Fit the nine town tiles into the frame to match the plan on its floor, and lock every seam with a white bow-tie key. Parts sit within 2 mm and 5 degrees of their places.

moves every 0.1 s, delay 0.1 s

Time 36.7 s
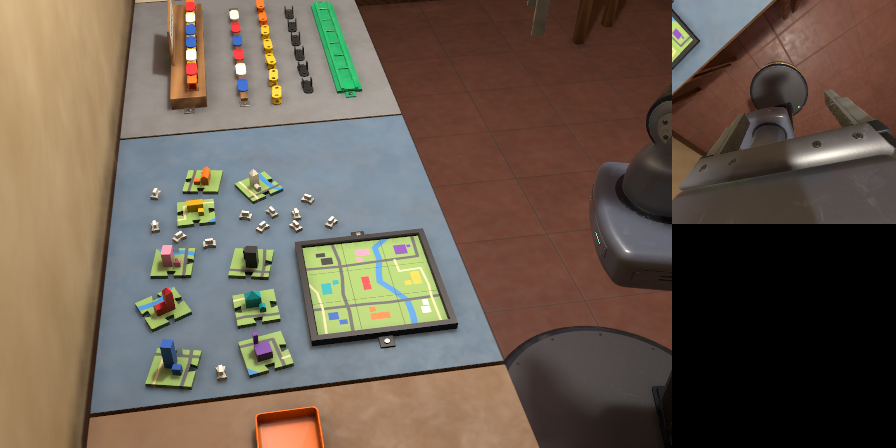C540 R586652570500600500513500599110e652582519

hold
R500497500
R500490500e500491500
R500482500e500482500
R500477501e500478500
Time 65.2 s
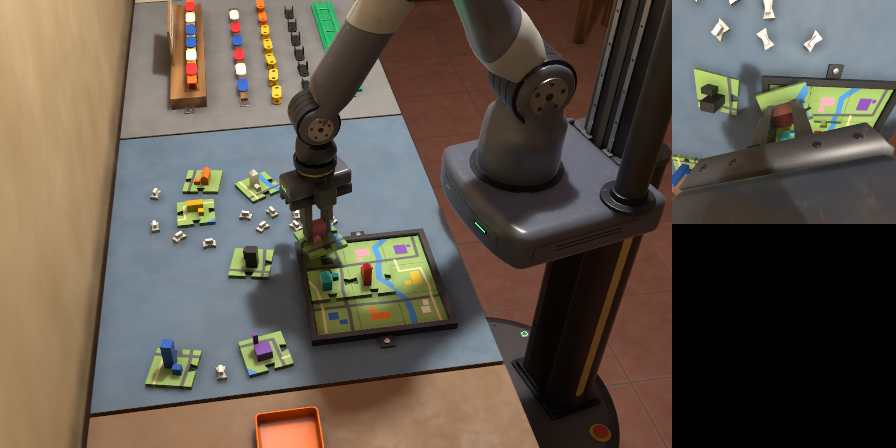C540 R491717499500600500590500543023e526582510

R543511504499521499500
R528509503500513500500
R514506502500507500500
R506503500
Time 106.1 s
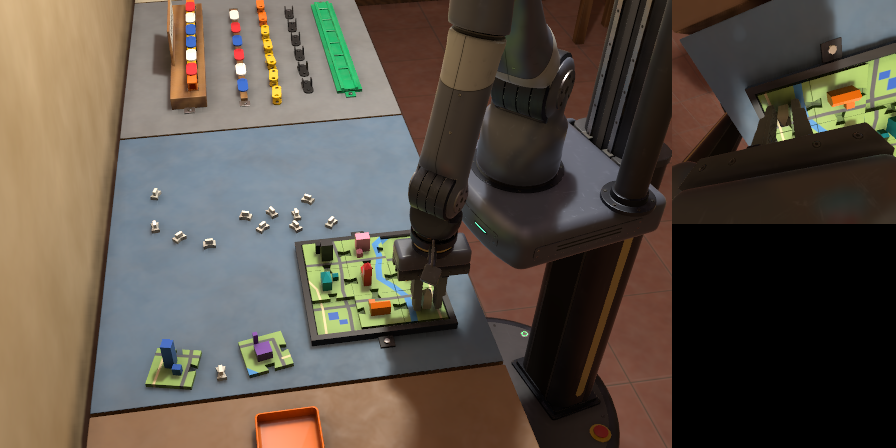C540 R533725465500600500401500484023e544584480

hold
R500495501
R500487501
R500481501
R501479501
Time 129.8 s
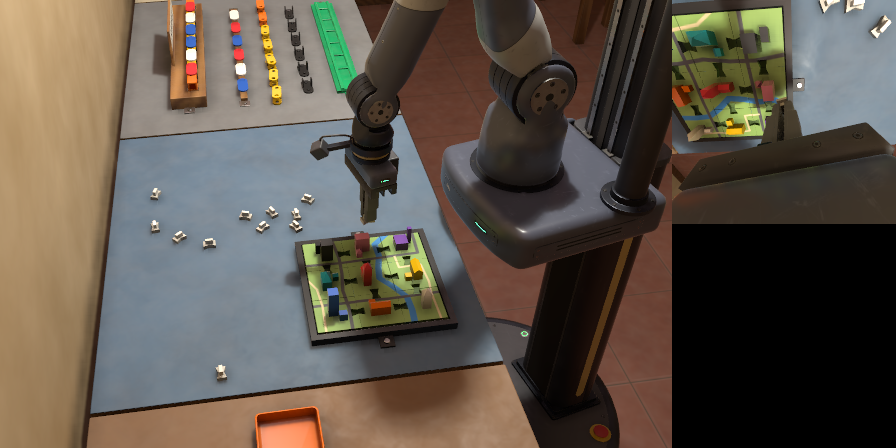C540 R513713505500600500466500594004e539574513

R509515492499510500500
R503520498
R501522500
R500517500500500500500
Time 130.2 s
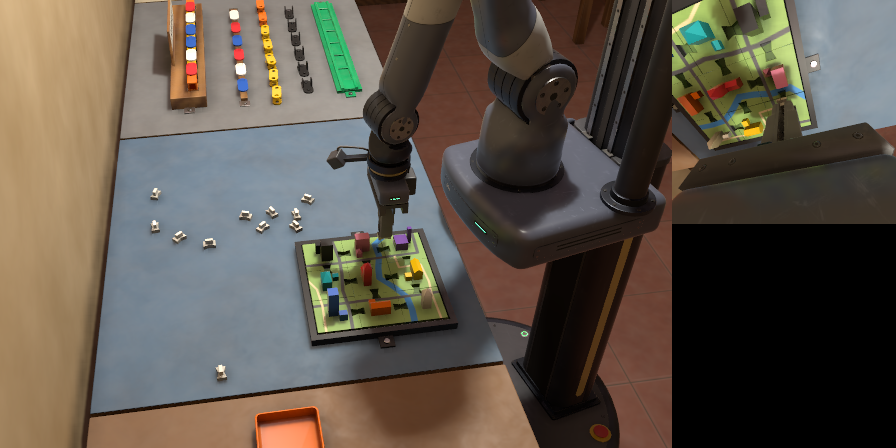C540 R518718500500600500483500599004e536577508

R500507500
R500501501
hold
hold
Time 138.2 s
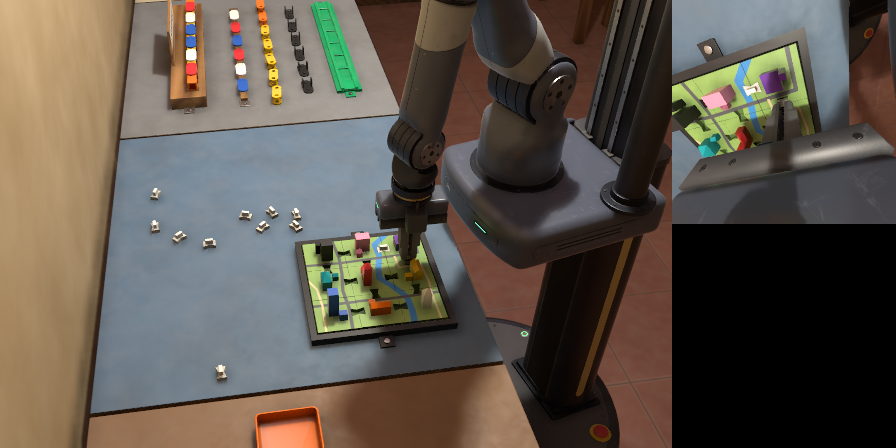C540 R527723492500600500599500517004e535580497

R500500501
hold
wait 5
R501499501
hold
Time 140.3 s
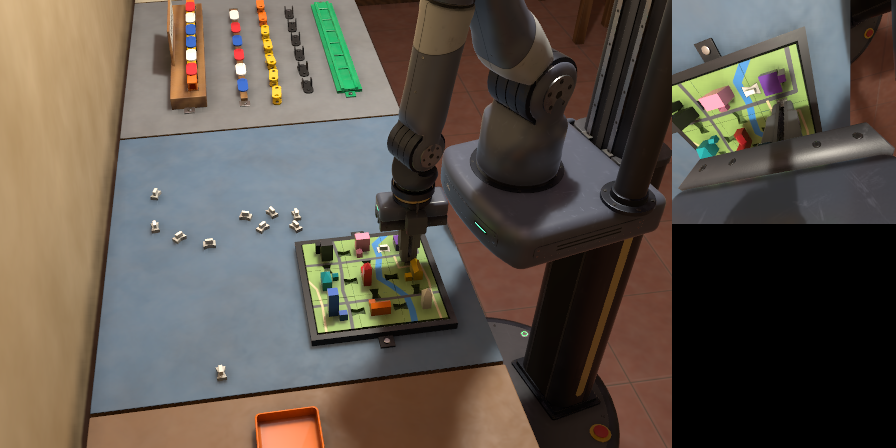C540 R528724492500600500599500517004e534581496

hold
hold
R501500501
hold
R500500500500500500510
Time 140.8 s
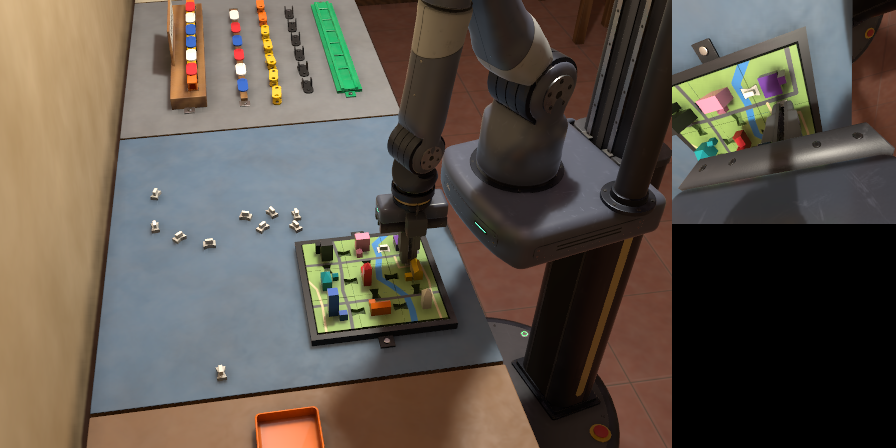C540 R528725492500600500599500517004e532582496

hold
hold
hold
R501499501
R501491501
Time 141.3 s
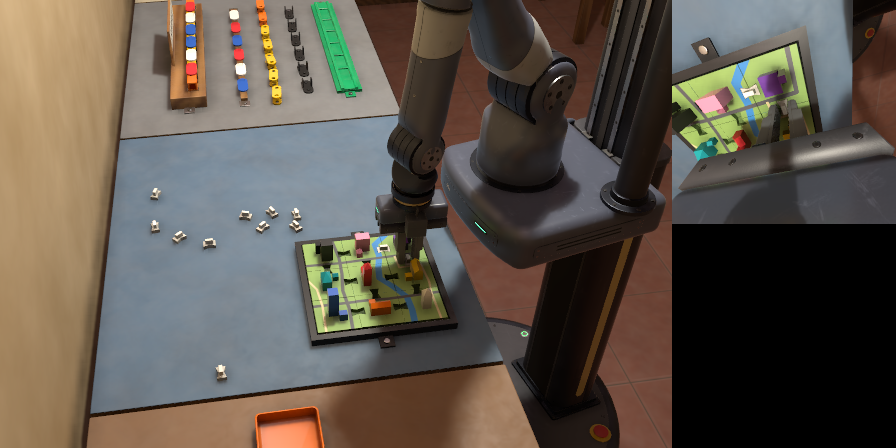C540 R528725492500600500599500517014e532583495

R500480501
R495474504
R490473508
R479478515500499500500
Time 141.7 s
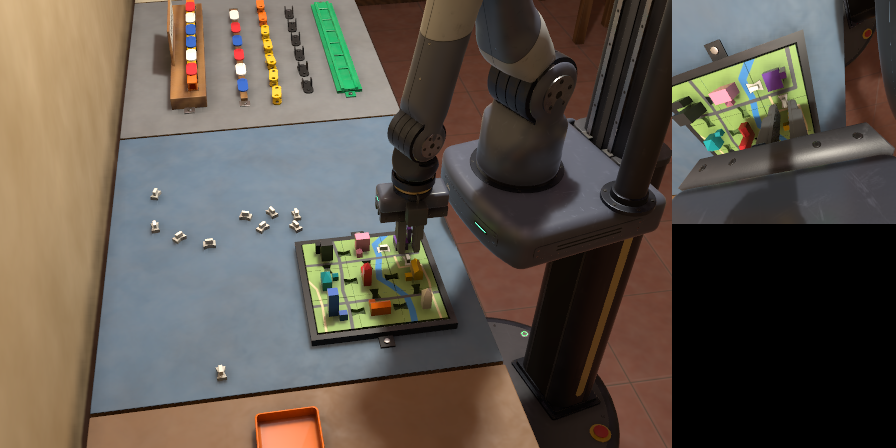C540 R527718493500600500599500516014e540577501

R469485522500498500503
R462492528
R459497530500498500500
R458502530
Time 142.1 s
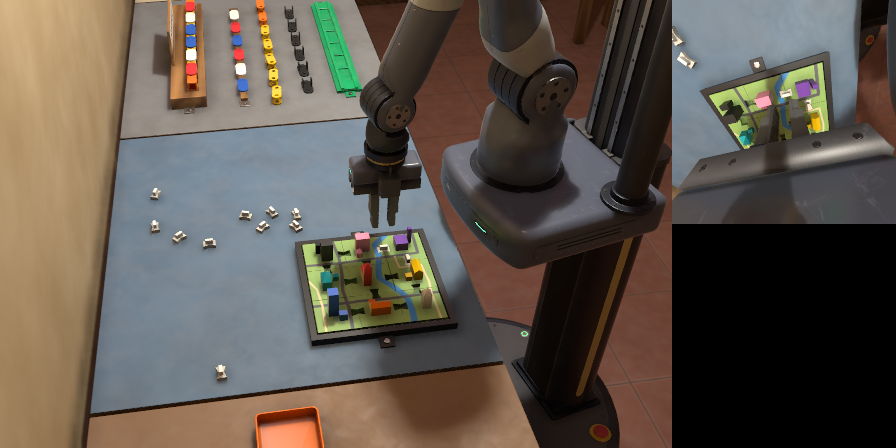C540 R514711502500600499598500518017e542573512

R458506530501498500500
R458509530501498500500
R458511530501498501500
R461514528500498501500
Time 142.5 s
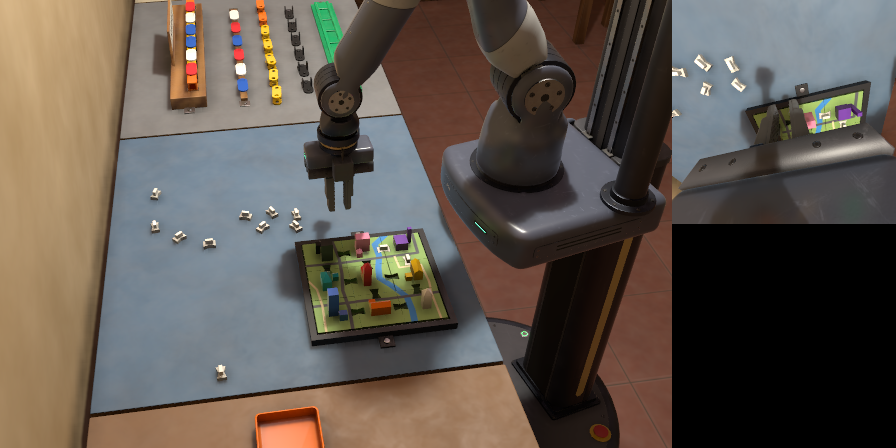C540 R496713514501600500598499521017e530578519

R463517526500498500500
R472520520
R483522513501499501500
R492519506
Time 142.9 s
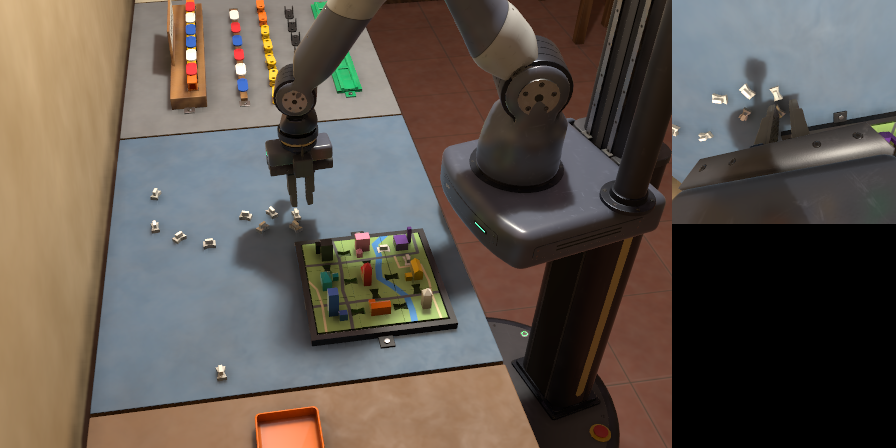C540 R480721525501600499597499523017e518587525

R498514501
R501508500
hold
hold
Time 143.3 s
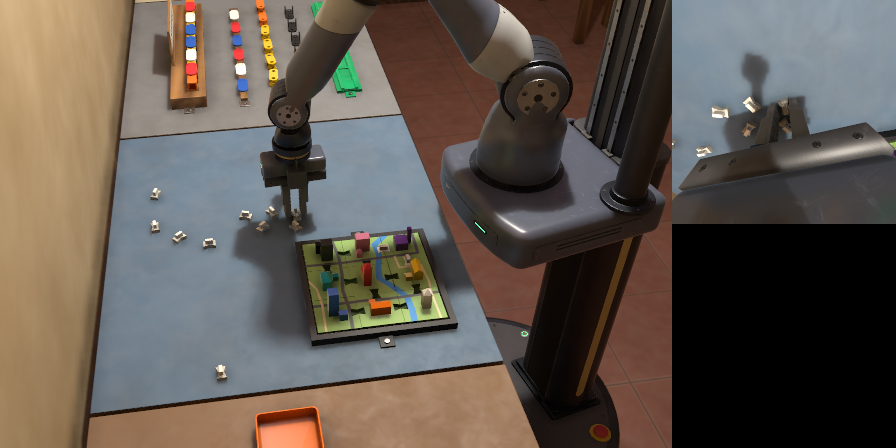C540 R478727527500600500597500524017e512592526

hold
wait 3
R501499500500500500482
hold
hold
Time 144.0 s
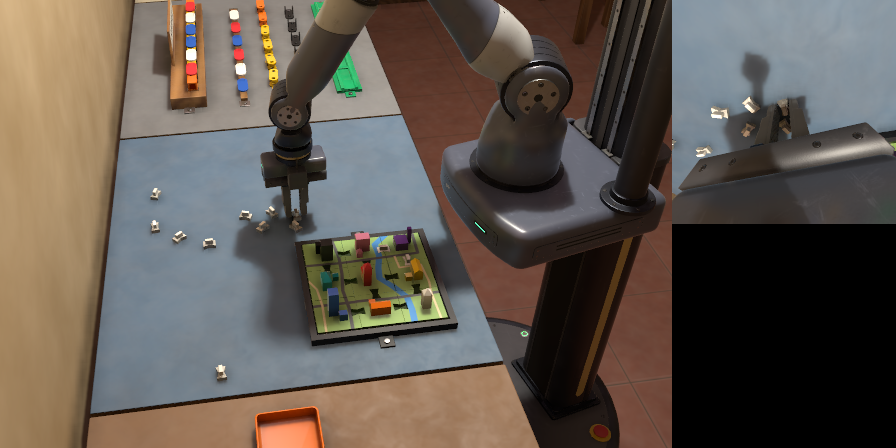C540 R478727527500600500597500524013e512592526

hold
R500500500
hold
R501496500
R501487499
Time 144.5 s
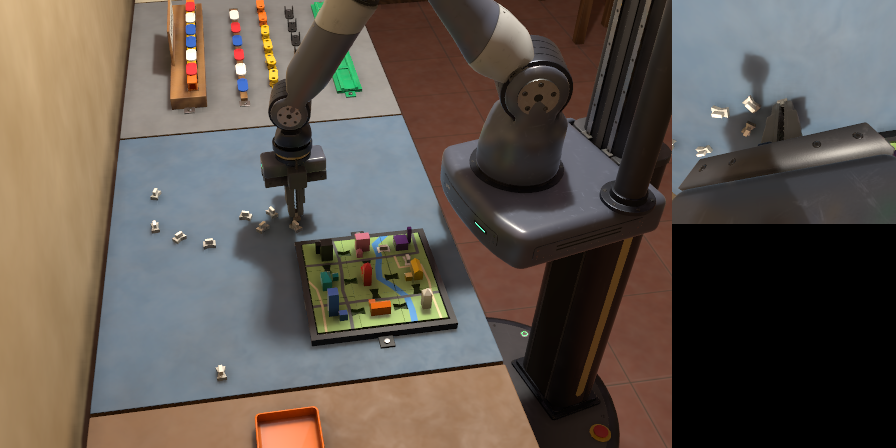C540 R478727527500600500597500524004e512592526

R503479493
R507475482500501500500
R511477471500502500500
R515480462499502499500
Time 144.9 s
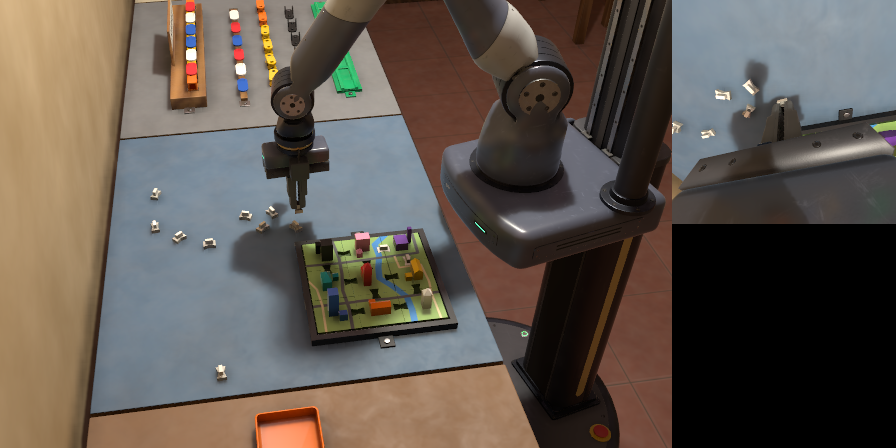C540 R480718521500600501597500523004e519586524

R517483456499502500500
R519486453500503500500
R518490455500503500500
R517494457499503499500
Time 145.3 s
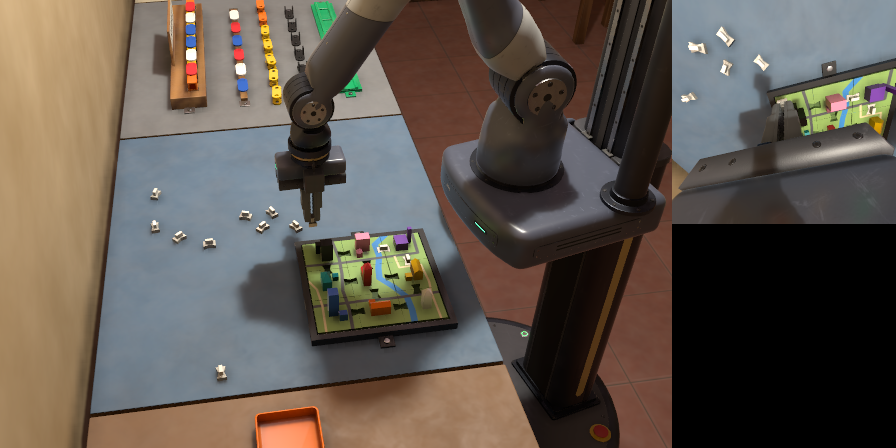C540 R487712502500600501598500519004e528580514

R514499463
R509505475499501500500
R506511486
R503516495
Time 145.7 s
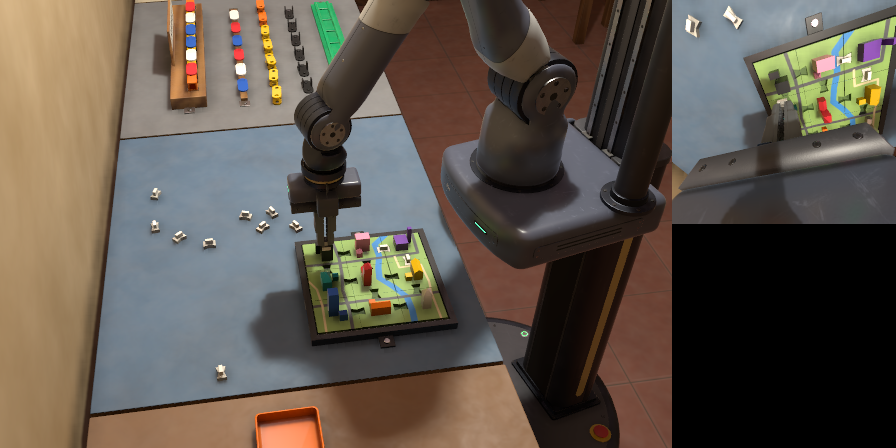C540 R493712488500600500599500517004e531580506

R501520499
R500521501
R500517501
R500509501
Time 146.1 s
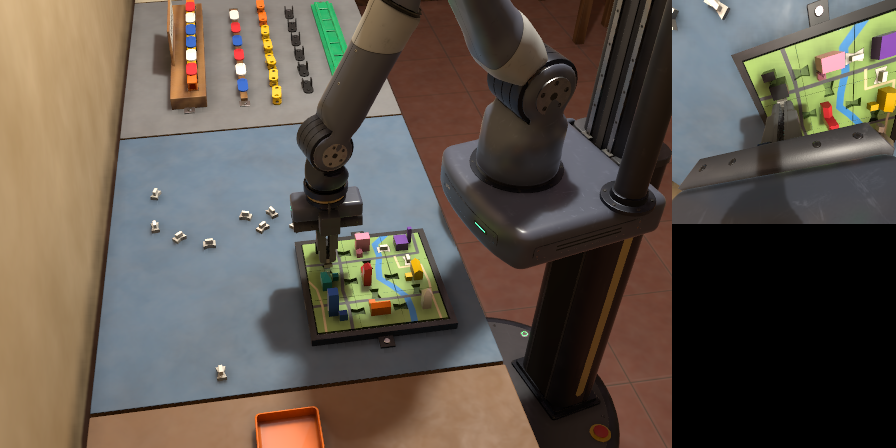C540 R493721487500600500599500517004e525585502

hold
hold
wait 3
R501501501
R501502500
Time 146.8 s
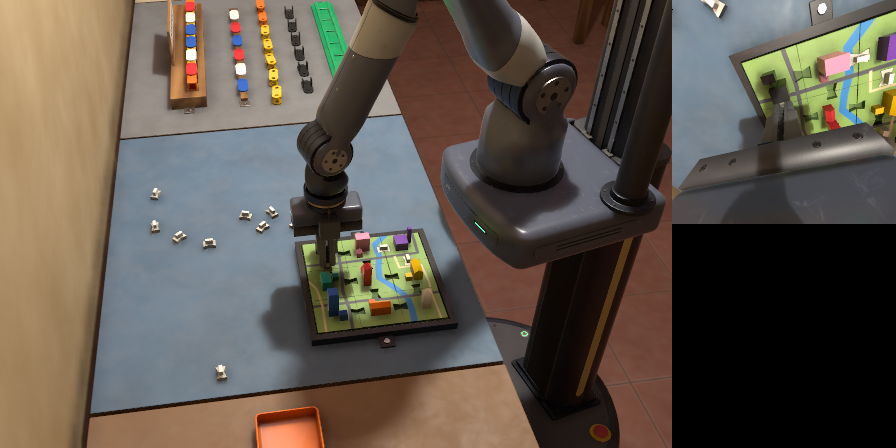C540 R493722487500600500599500517004e524586501

R500504500
R500505501
R500505501
R501504501
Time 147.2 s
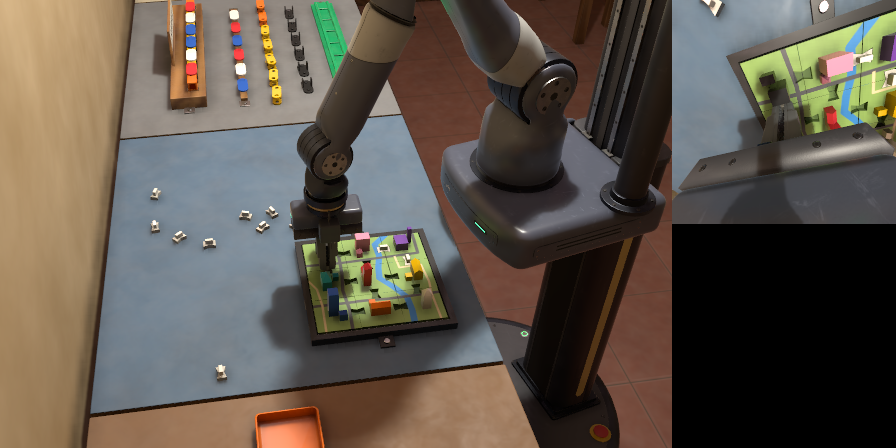C540 R493724487500600500599500517004e522587501

hold
hold
R500500500
hold
R500500501500500500510
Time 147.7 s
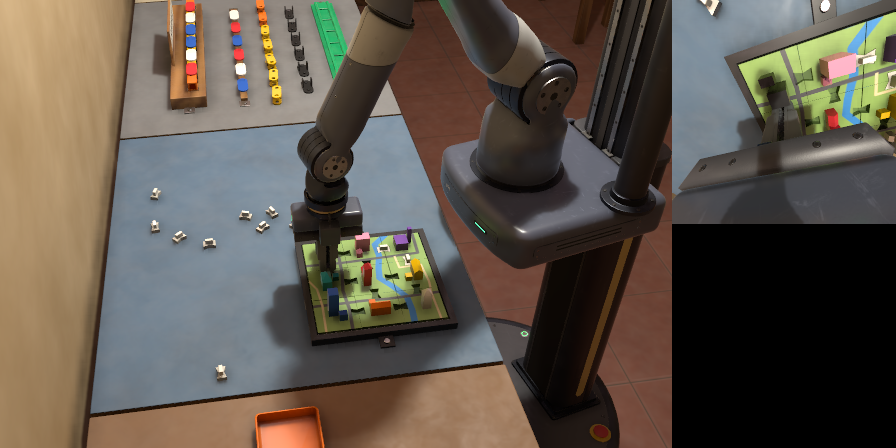C540 R493725487500600500599500517004e522588500

hold
hold
hold
R501496500
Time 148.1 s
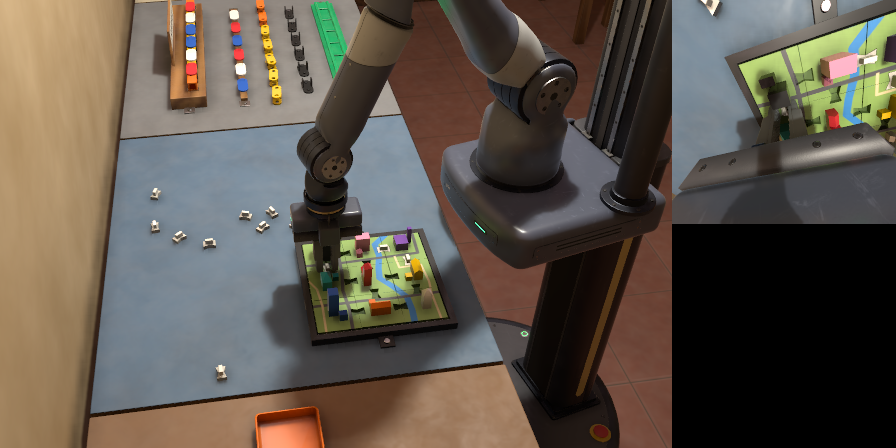C540 R493725487500600500599500517014e521588500

R501487500
R500479501
R499474503
R496474508500498500500
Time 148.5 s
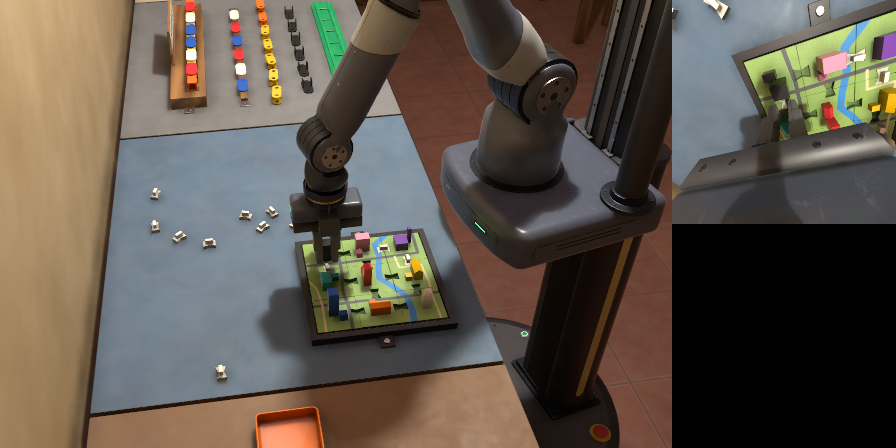C540 R493719487500600500599500517014e525585502

R489478519500494500500
R481483531500491500503
R474487541500488500500
R471492546500485500500
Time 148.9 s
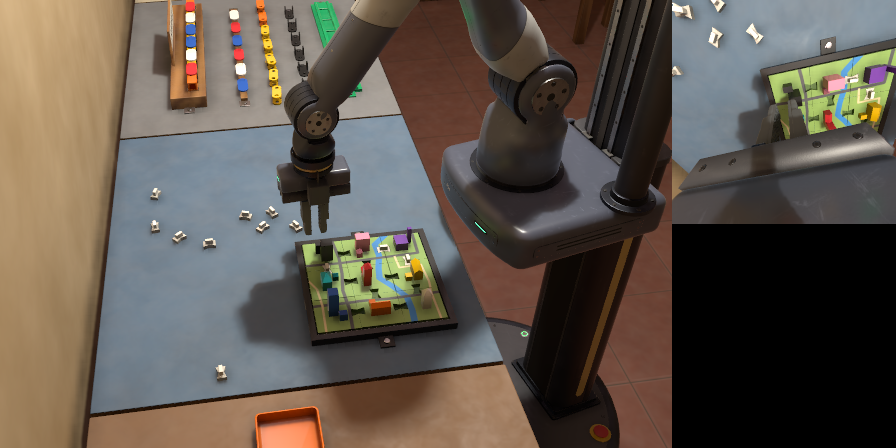C540 R487710497500600500596500527014e529580509

R470498549500484500500
R470505548501485500500
R471514545501486501500
R477524538500488501500
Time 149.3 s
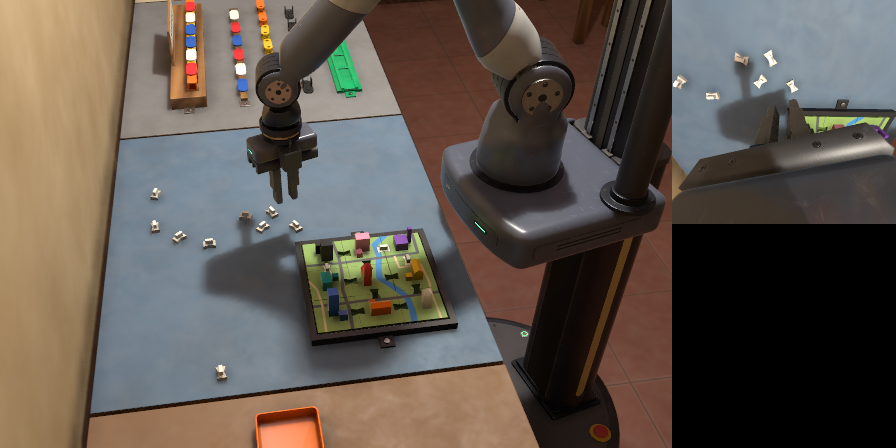C540 R473711518500600500588500548017e523583520

R484536527500491500500
R491538515501495500500
R497528506
R500514502
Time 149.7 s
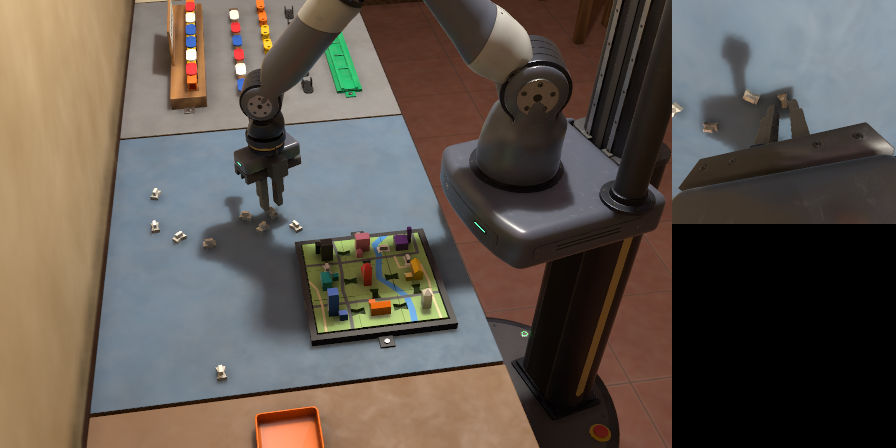C540 R466725528501600500582499558017e511593527

R501504500
hold
hold
hold
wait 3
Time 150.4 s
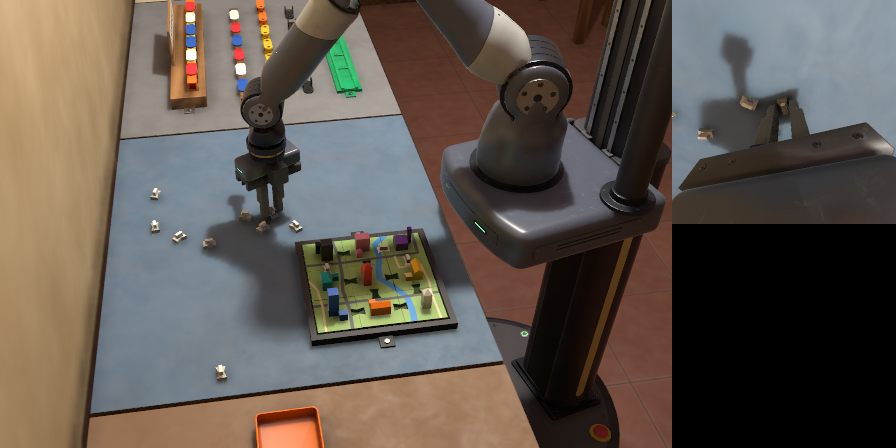C540 R467727528500600500582500558017e509595527

hold
R500500500500500500482
hold
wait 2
R501499500
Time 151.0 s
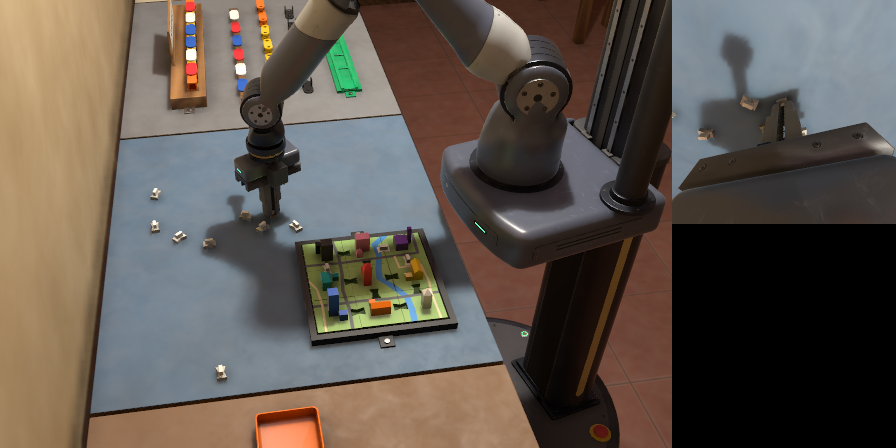C540 R466727528500600500582500558005e509596527

R505493497500496500500
R510485492500491500500
R518479484500483501500
R526478476500476500500
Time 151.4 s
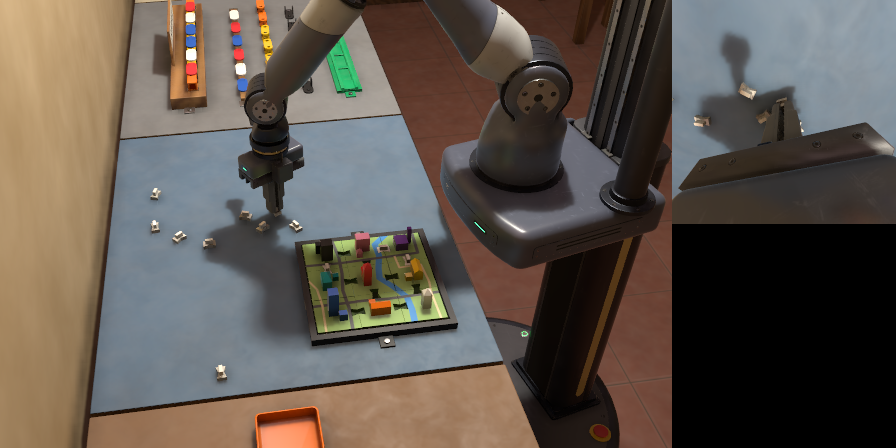C540 R469723525500600500576500566004e511593526

R532479471500471500500
R535480468499467500500
R536483467499466500500
R536486468500466499500
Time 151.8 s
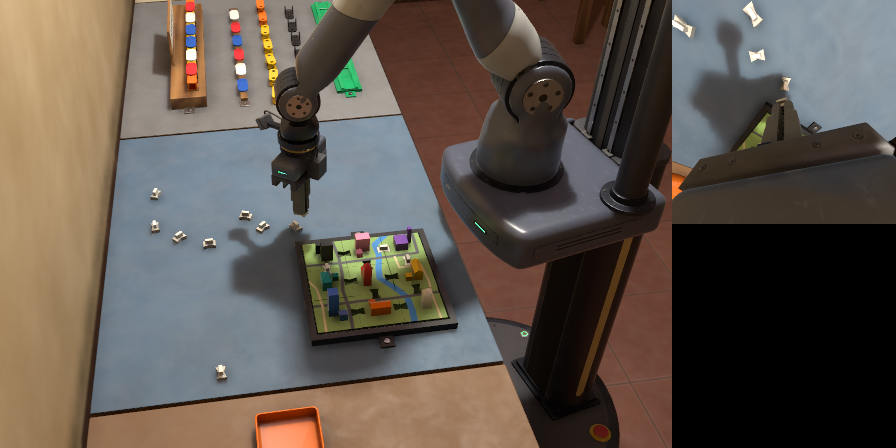C540 R483714513499600500539500592004e523583519

R535490469500467499500
R531494472500471500500
R523500479499478500500
R515507487499486499500
